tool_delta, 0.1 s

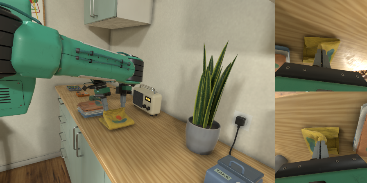R -156 344 893, 28 95 -13, -60 28 75, 3. L -64 345 968, 5 95 -30, 64 -26 -73, 3. Camera 436, 2 25 97, 100 -8 0

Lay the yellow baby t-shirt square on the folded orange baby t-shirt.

R502519517505500499498 L504480516495500500498
